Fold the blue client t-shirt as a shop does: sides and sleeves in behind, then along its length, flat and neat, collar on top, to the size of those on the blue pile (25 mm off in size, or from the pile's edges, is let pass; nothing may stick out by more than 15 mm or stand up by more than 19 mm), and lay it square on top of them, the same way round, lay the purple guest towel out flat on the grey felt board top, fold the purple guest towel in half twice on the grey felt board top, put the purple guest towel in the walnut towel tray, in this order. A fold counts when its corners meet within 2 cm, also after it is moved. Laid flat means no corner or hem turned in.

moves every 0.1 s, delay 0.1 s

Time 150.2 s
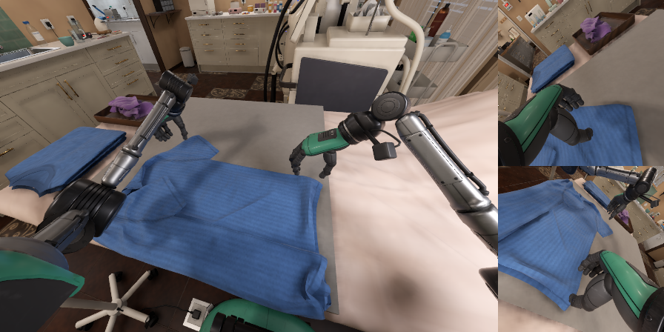C547 R538590328500600500404500529051t515514624i521580625m504579626r487581622l473582609e594575255 L429590378502600509595500470051t515486624i521420625m504420625r488419622l472418609e417572294 E515535

R502512503500500501500 L509512515
R502512503 L510512515500500501500
R501512503 L510512515l500499500
R502513503 L509512515499500501500
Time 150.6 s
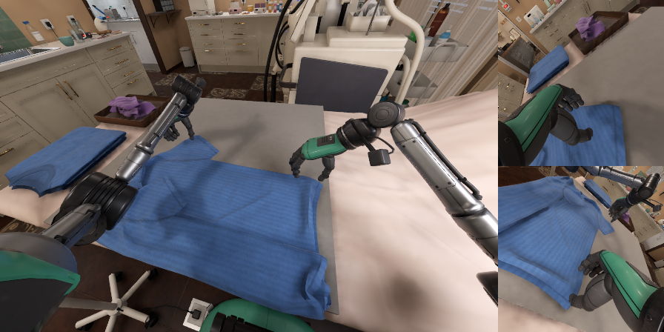C547 R539595329499600500404499529051t515514624i521580625m504579626r487581622l473582609e594576254 L433595384501600507595501470051t515486624i521420625m504420625r488419622l472418609e423571297 E515535

R501513503500500501500 L509512515
R501511502 L508511514500500501500
R501510502 L507509511500500501500
R501507502 L506506508
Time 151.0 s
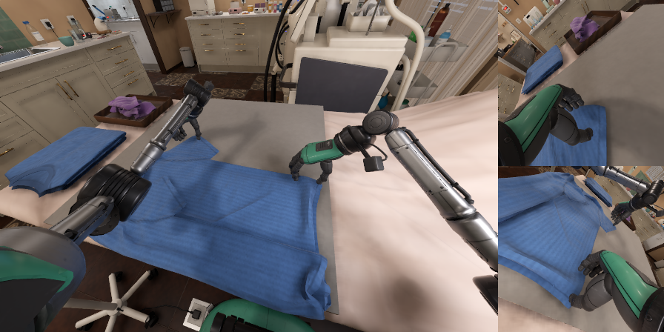C547 R539600331498600500404498529051t515514624i521580625m504579626r487581622l473582609e593578253 L436600390500600506595502470051t515486624i521420625m504420625r488419622l472417609e429569301 E515535

R501505501 L504505506
hold
hold
R500500500 L500500500
